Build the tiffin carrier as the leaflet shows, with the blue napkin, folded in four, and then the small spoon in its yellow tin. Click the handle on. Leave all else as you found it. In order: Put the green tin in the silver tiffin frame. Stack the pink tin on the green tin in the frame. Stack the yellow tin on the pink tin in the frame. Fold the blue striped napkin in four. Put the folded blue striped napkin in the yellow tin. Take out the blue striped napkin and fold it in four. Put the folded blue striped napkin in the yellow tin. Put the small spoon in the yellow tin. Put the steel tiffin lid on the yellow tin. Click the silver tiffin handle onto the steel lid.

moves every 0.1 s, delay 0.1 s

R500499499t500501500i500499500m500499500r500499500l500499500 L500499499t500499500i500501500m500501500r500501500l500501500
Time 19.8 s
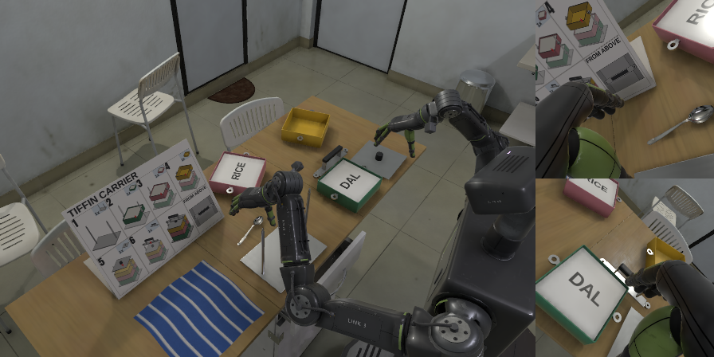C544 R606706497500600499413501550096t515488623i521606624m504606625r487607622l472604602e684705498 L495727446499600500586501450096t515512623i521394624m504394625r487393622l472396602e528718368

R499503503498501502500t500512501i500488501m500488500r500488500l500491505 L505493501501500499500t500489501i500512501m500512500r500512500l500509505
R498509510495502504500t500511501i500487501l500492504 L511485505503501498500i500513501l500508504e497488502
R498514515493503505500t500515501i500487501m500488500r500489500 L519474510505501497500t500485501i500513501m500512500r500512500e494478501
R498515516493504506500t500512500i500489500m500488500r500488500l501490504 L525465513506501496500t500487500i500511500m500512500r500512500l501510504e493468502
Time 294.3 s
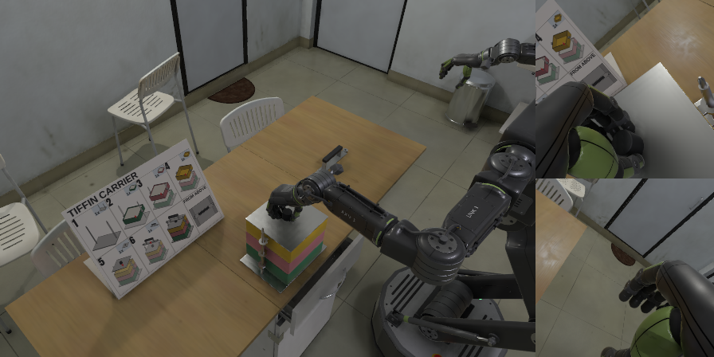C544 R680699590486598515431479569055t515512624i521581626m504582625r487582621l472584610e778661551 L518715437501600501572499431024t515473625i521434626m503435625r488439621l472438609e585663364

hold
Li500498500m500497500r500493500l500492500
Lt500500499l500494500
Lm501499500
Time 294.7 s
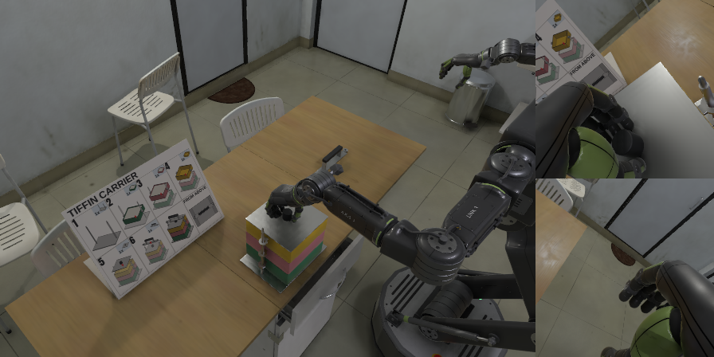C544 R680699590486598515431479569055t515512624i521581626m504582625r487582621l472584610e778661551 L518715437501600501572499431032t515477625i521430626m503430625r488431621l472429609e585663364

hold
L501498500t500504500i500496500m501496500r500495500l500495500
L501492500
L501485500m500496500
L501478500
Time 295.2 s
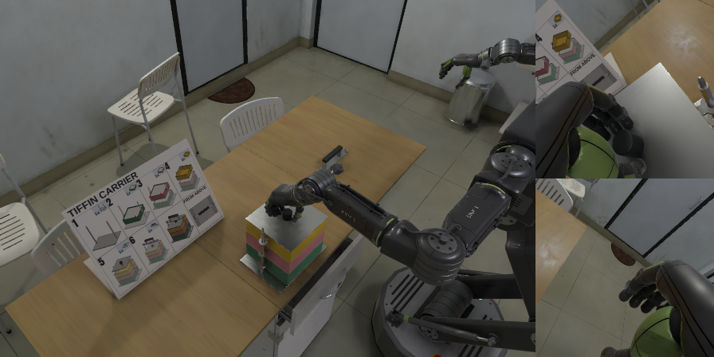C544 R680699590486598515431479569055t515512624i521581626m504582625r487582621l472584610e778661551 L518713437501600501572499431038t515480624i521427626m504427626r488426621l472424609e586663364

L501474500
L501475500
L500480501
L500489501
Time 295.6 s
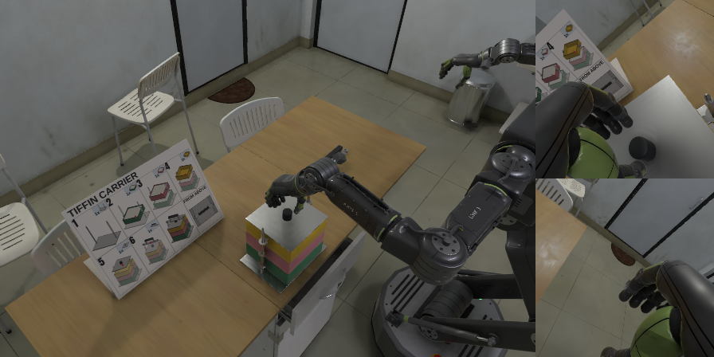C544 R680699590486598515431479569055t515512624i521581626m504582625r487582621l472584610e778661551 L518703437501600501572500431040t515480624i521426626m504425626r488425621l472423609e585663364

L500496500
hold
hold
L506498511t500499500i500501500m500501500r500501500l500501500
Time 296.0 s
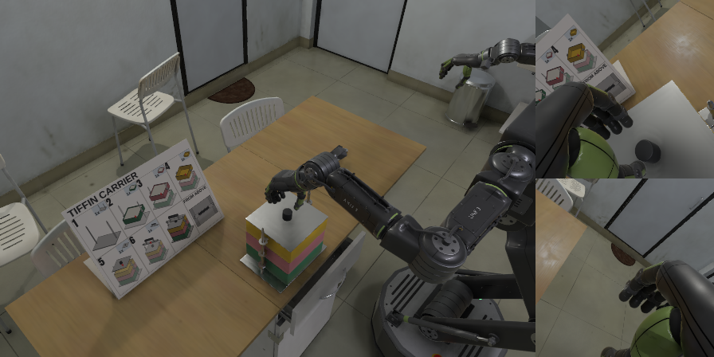C544 R680699590486598515431479569055t515512624i521581626m504582625r487582621l472584610e778661551 L518702437501600501572499431040t515480624i521426626m504425626r488425621l472423609e585663364

L512496524
L517494537
L521494545
L524497549500499500500
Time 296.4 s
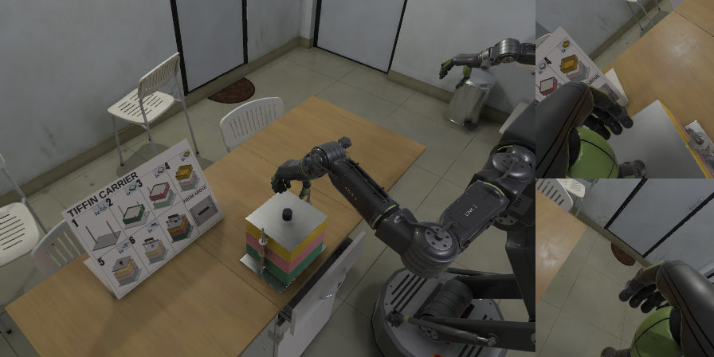C544 R680699590486598515431479569055t515512624i521581626m504582625r487582621l472584610e779661551 L525700451501600501572499431038t515479624i521427626m504426626r488426621l472424609e581662370

L524501550
L524509548
L523516547e482499531
Re500497500 L523520547499499500500e482499534
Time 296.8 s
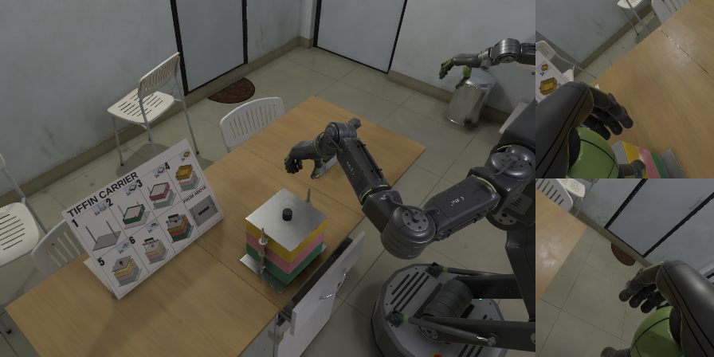C544 R680699590486598515431479569055t515512624i521581626m504582625r487582621l472584610e778661551 L535704472501600500573499431038t515479624i521427626m504426626r488426621l472424609e573662381

L522519547e482502537
L523519546e484505539
L523519546e486504542
L523519546
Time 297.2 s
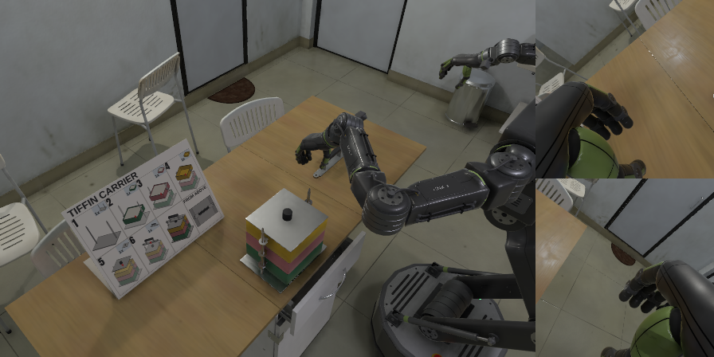C544 R680699590486598515431479569055t515512624i521581626m504582625r487582621l472584610e778661551 L544713492501600500573499432038t515479624i521427626m504426626r488426621l472424609e566663399

L522519546500499501500
L522519546
L523519546
L523519545
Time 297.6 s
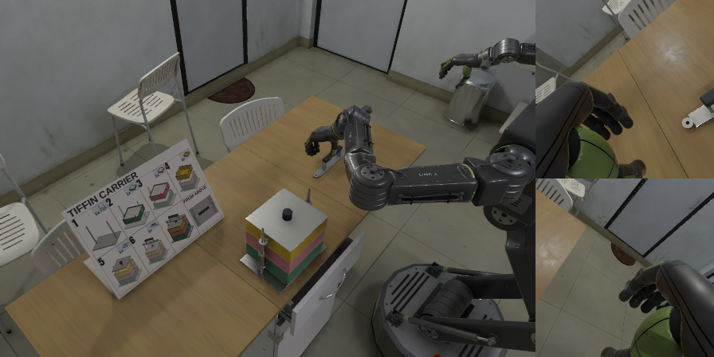C544 R680699591486598515431479569055t515512624i521581626m504582625r487582621l472584610e778661551 L553721513501600499574499433038t515479624i521427626m504426626r488426621l472424609e563667420

L523519545e505511550
L523519545501499501500e508508549
L522519545
L522518544
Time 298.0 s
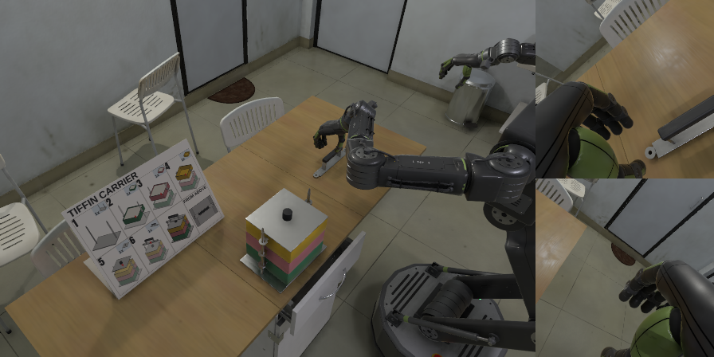C544 R680699591486598515431480569055t515512624i521581626m504582625r487582621l472584610e779661551 L563730533500600499575499433038t515479624i521427626m504426626r488426621l472424609e566672441

L521517542
L516513533
L511509522
L505504510
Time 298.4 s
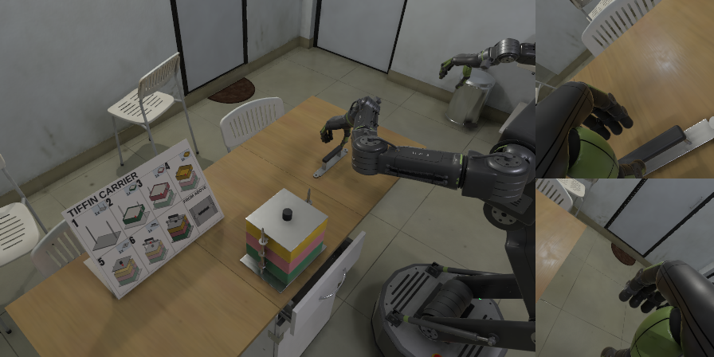C544 R680699591486598515431480570055t515512624i521581626m504582625r487582621l472584610e779661551 L570736548500600499575499433038t515479624i521427626m504426626r488426621l472424609e573677456

L502501502500499500500
hold
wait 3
L499499498
hold
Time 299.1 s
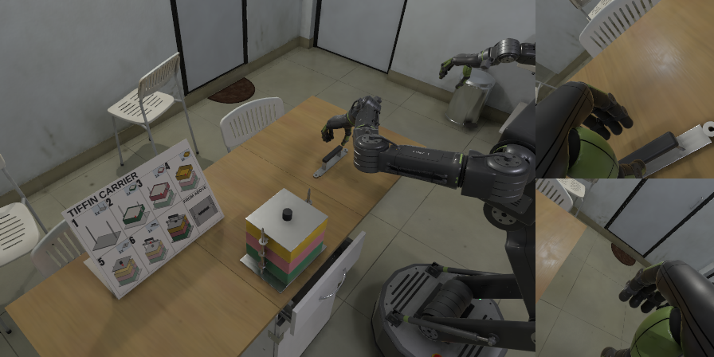C544 R680699591486598515431479569055t515512624i521581626m504582625r487582621l472584610e779661551 L571737549500600499575499434038t515479624i521427626m504426626r488426621l472424609e574677457

hold
hold
L500508498501501500500
L500517498e502507501
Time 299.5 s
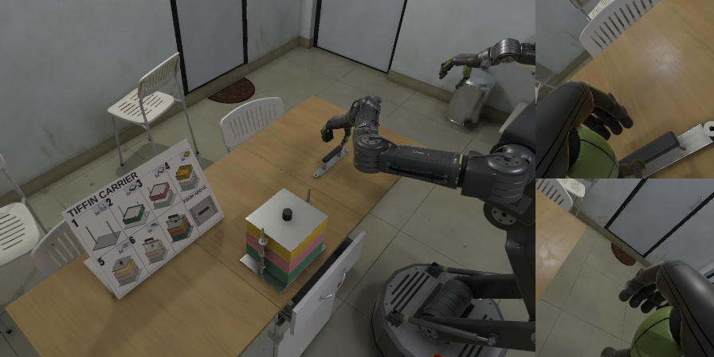C544 R680699591486598515431479569055t515512624i521581626m504582625r487582621l472584610e779661551 L570737549500600500575500434038t515479624i521427626m504426626r488426621l472424609e574678457

L500523497e503509501
L500523499e504511502
L500522498e504512502
L500516498
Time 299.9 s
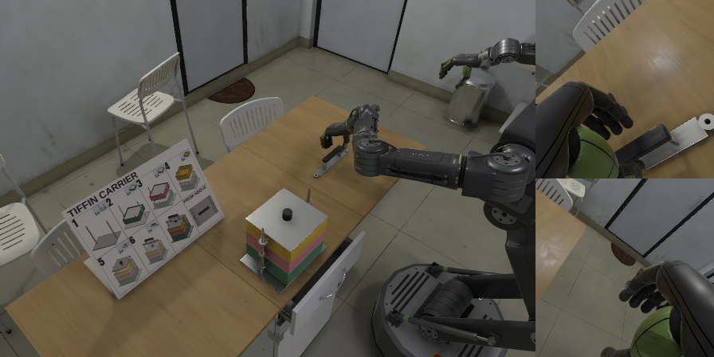C544 R680699591486598515431480569055t515512624i521581626m504582625r487582621l472584610e779661551 L570747548500600500575500433038t515479624i521427626m504426626r488426621l472424609e575682457

L500509499
hold
hold
hold
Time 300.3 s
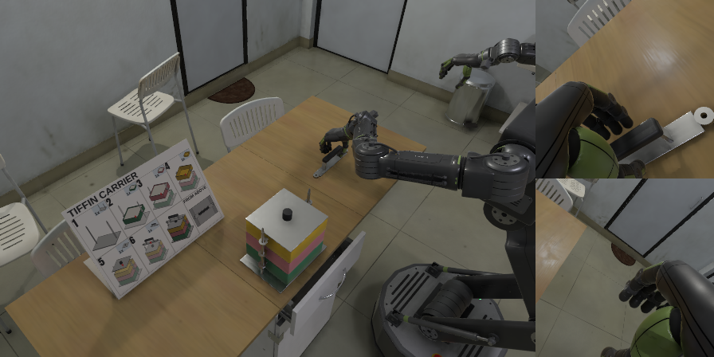C544 R680699591486598515431479569055t515512624i521581626m504582625r487582621l472584610e779661551 L570751548500600500575500433038t515479624i521427626m504426626r488426621l472424609e576684458

Lt500496500i500506500m500505500r500504500l500505500
hold
Lt500496500i500506500m500506500r500504500l500505500
Lt500496500i500506500m500506500r500504500l501505500
Li500506500m500506500r500504500l501505500
